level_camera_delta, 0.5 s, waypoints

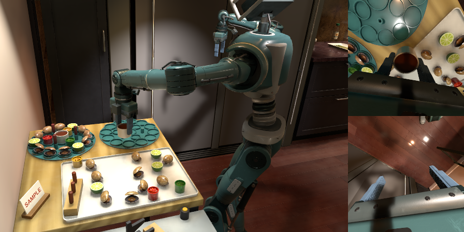R 287 413 1800, 0 100 0, -41 0 -91, 110. L -171 562 1062, 0 100 -1, 75 -1 -66, 53. Base. Camera 671, 2 42 91, 100 -4 0

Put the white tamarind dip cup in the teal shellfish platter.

R500500499 L500514627500475500497 B500500500
